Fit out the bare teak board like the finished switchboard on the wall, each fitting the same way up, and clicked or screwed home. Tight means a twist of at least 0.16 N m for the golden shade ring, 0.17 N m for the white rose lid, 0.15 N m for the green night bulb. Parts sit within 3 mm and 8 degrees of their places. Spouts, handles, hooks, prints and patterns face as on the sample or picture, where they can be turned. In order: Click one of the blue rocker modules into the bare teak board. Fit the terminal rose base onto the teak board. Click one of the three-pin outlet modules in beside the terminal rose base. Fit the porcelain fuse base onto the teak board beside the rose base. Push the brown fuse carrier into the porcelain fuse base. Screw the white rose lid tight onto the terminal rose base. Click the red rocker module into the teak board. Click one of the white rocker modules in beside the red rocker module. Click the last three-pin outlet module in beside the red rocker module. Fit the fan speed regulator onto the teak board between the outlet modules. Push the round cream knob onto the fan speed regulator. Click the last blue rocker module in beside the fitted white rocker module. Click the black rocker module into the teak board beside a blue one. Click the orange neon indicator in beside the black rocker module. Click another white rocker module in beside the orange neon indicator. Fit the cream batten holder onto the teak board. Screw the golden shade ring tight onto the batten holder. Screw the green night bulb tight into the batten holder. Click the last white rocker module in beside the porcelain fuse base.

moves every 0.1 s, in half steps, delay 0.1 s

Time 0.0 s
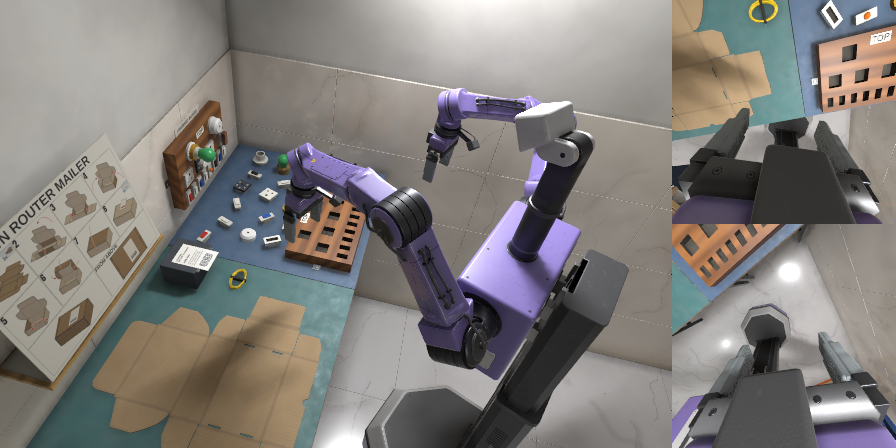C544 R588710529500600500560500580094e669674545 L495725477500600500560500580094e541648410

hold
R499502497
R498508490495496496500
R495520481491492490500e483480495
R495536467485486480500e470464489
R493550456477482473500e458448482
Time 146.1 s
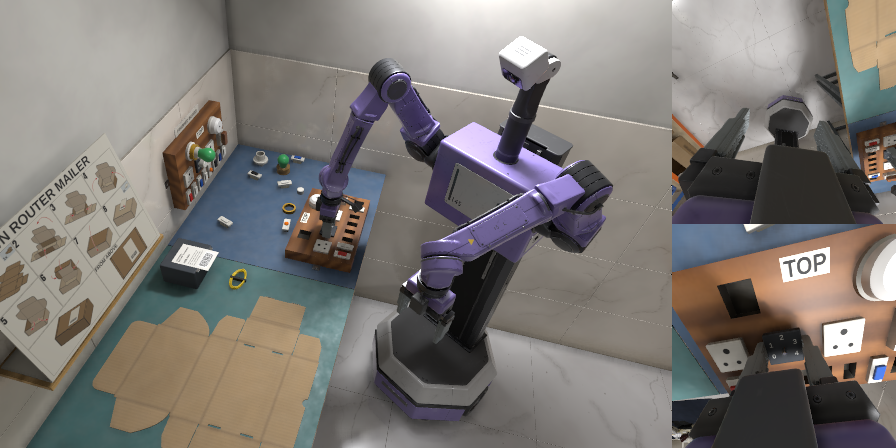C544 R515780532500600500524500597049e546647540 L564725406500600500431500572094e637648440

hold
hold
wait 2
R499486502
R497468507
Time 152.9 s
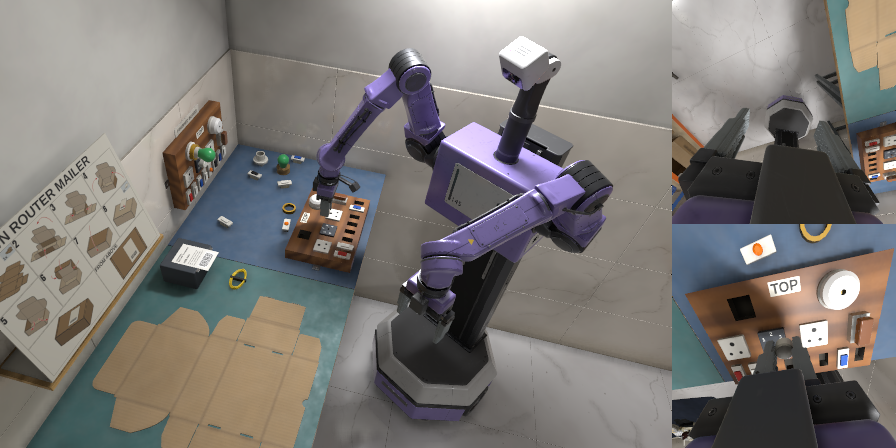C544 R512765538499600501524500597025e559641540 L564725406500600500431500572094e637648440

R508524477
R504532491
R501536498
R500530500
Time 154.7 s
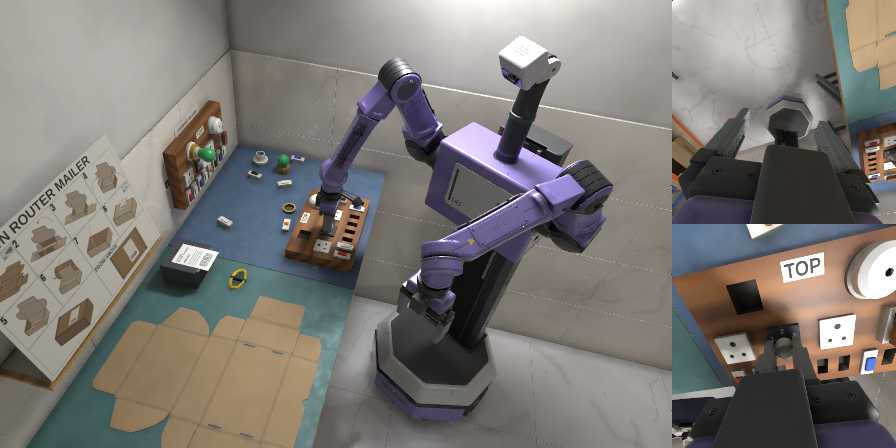C544 R514775532500600500524500597025e552645537 L564725406500600500431500572094e637648440

hold
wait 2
R502506501
R502514501
R502520501
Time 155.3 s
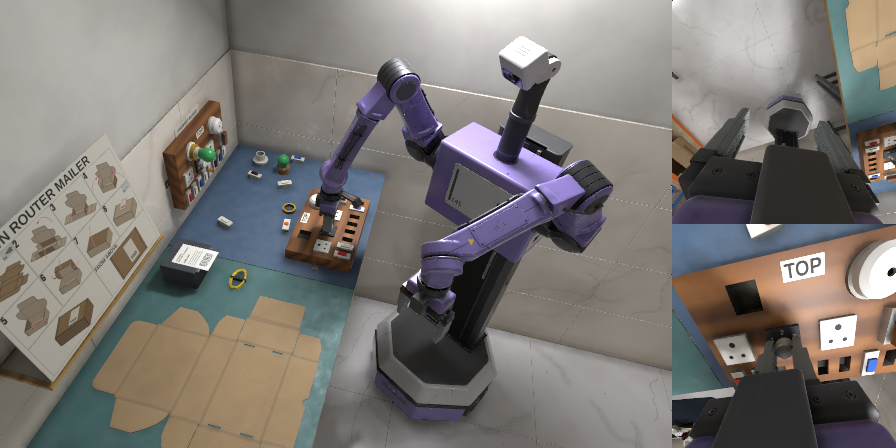C544 R514776532500600500524500597025e551645537 L564725406500600500431500572094e637648440

R500522500
R500522500
R500526500
hold
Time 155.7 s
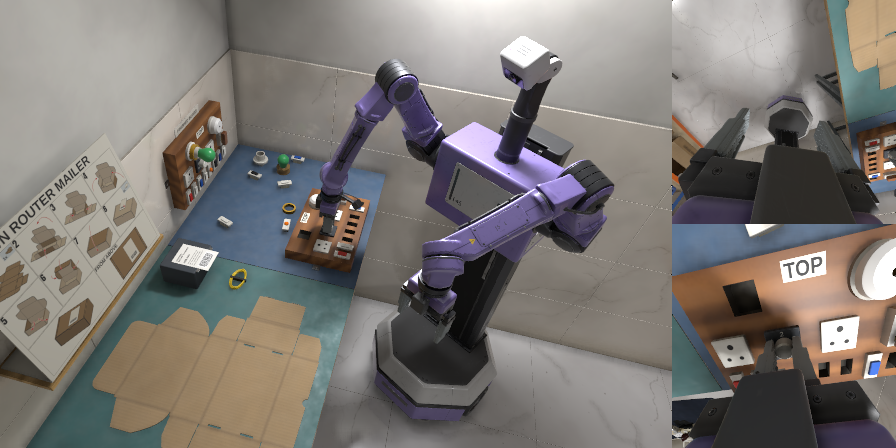C544 R514777532499600500524500597025e549646537 L564725406500600500431500572094e637648440

hold
R500514500
R500506500
R500504500
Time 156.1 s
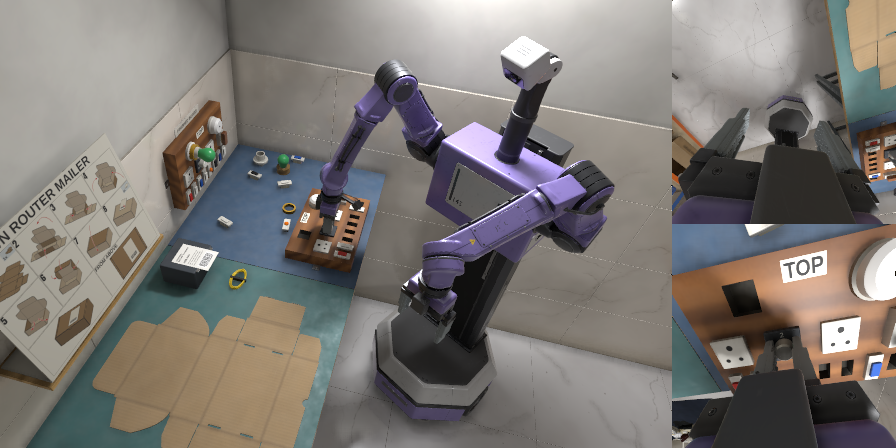C544 R514778532499600500524500597025e549647537 L564725406500600500431500572094e637648440

hold
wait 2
R500500500
R500498500
hold
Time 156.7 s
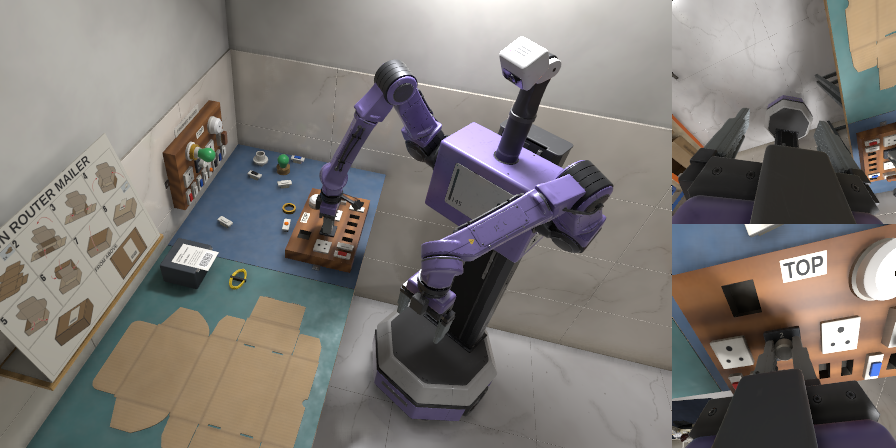C544 R514778532499600500524500597025e549647537 L564725406500600500431500572094e637648440

hold
hold
R500498500500500500510
R500498500500500500508
hold
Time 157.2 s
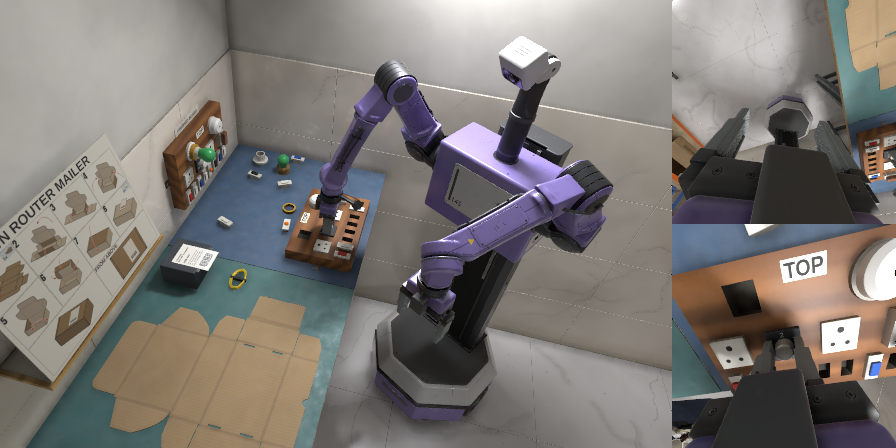C544 R514778532500600500524500597035e550646536 L564725406500600500431500572094e637648440

hold
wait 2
R501480503
R499460508500502500500
R492448527499512502500
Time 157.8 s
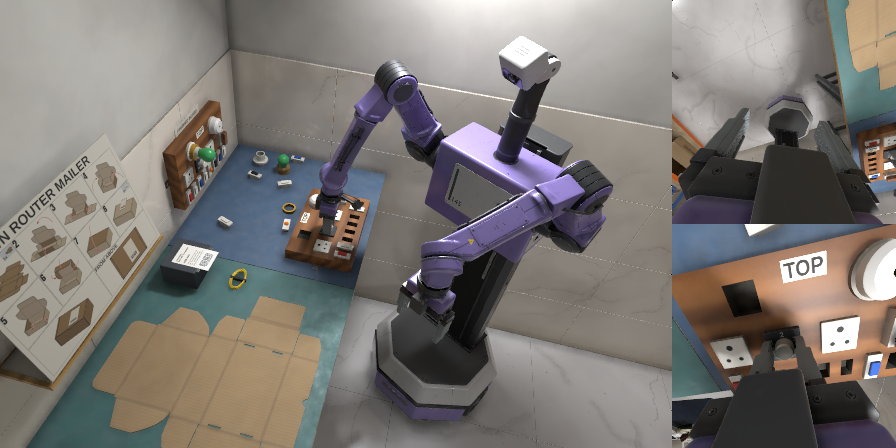C544 R514777532500600500524500597033e550646537 L564725406500600500431500572094e637648440

R486452553501522503540
R476468581501534503540
R469482602503544503530
R465494616502550505500
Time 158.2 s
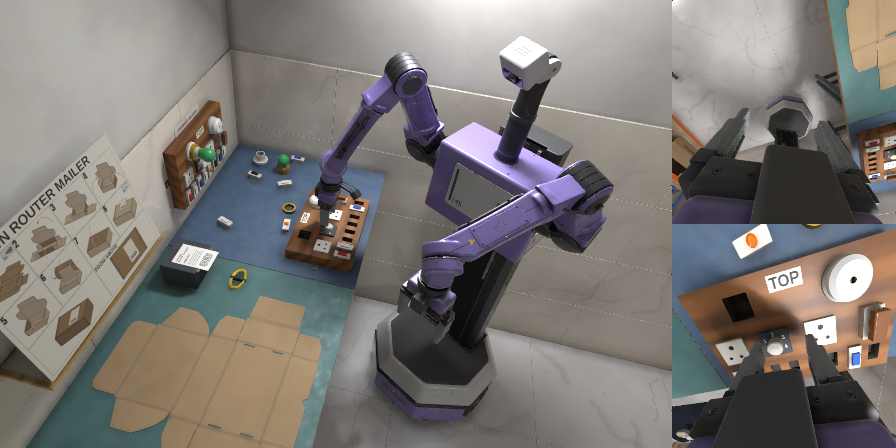C544 R513770537499600500531500595059e556642540 L564725406500600500431500572094e637648440

R463498619504552506500
R462500621506552507500
R464500622507552505500
R463502624507552505500
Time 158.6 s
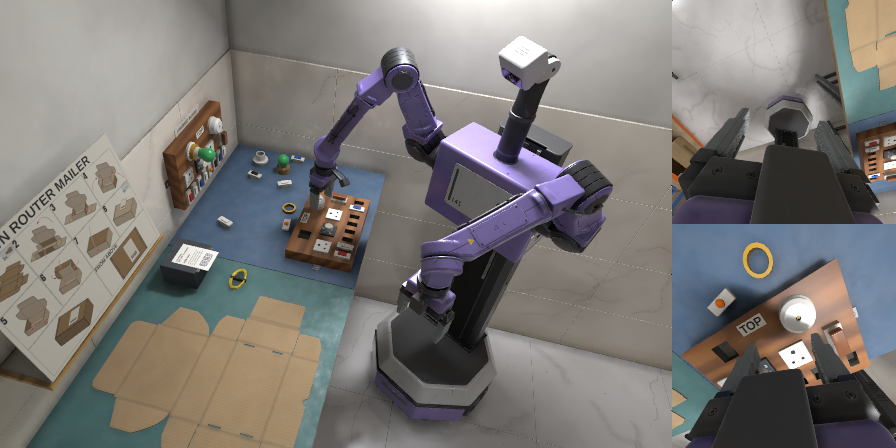C544 R506768557496600502558501582074e552642546 L564725406500600500431500572094e637648440

R463500624507552505500
R463500626507552505500
R465500625507554505500
R465500625507552503500
